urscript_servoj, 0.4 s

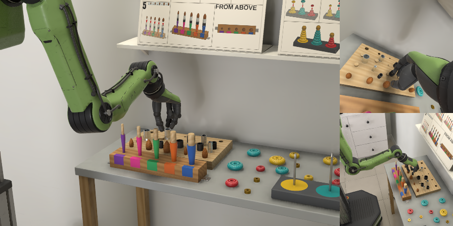R joints 6 10 97 -67 17, 521 -243 116, 0 0 -100, 97 -26 0, 21, tips 15 29 124, 23 65 125, 6 65 126, -10 41 66. Torso joints 861. Base. Camera -969 -985 707, 85 42 -31, 43 -90 -3
servoj([0.0996, 0.1825, 1.7014, -1.1757, 0.3025])
rq_move(199)
set_thumb([0.015, 0.029, 0.124])
set_index([0.023, 0.065, 0.125])
set_middle([0.006, 0.065, 0.126])
set_ring([-0.010, 0.041, 0.066])
set_torso([0.861])
set_base([0.000, 0.000, 0.0000])

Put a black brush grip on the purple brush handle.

servoj([0.1622, 0.1083, 1.4877, -1.0160, 0.1790])
set_index([0.023, 0.065, 0.126])
set_base([0.000, 0.000, 0.0002])
